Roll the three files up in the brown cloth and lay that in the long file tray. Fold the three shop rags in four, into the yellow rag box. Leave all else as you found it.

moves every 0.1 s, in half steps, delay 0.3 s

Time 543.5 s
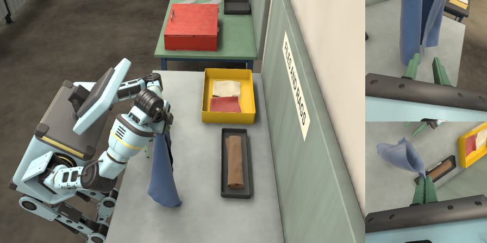C541 R490724493520588543521454586002e434733445 L470784515520540411403500478025e462776641

L506512482
L505510478
L505508478500500500497
L504508481500500500497
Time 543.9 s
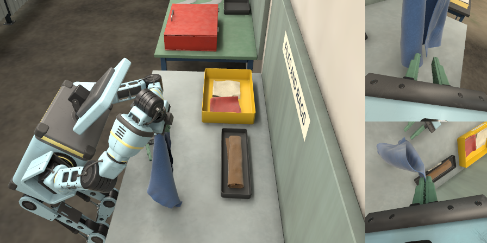C541 R490724493520588543521454586002e434733445 L472787513520540411403500478025e463777638

L503506487
L501502494
hold
L500500500
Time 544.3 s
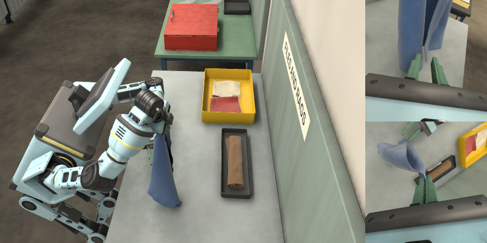C541 R490724493520588543521454586002e434733445 L473789508520540411403500478022e465778634

L500500500500500500495
hold
hold
hold
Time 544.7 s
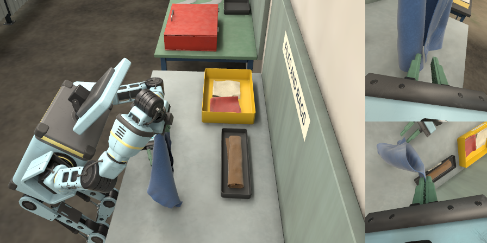C541 R490724493520588543521454586002e434733445 L473789508520540411403500478017e465779634

L500500500500500500494
hold
hold
hold
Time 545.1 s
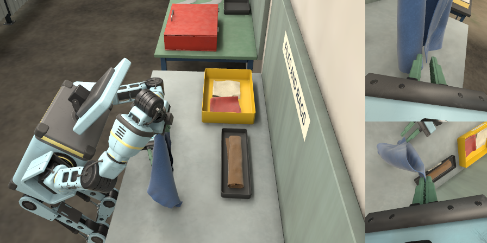C541 R490724493520588543521454586002e434733445 L473789508520540411403500478011e465778634

L500500500500500500496
hold
hold
hold
